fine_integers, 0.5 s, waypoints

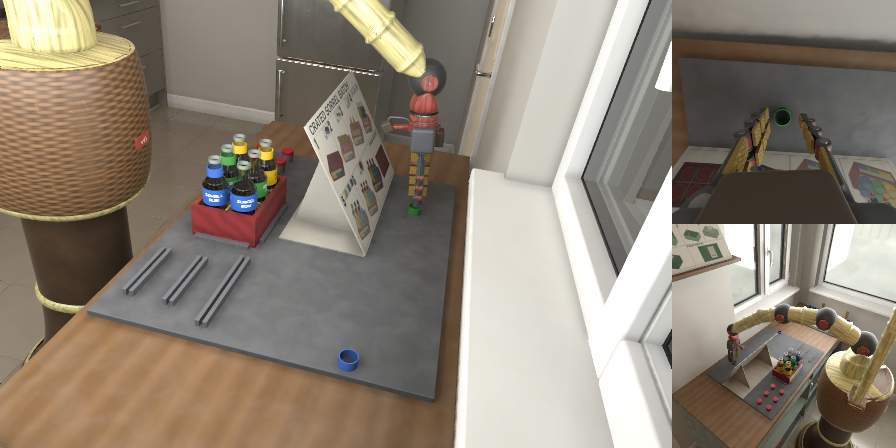R 845 84 67, 10 0 -99, 0 -100 0, 48. Base. Camera 747 -1034 649, -7 84 -53, 99 14 9
84521,8404,6687,-31348,-69,-1634,4837,0,0,0

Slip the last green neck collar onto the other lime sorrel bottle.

84403,8501,4926,-31343,-70,-1647,4837,2,0,1
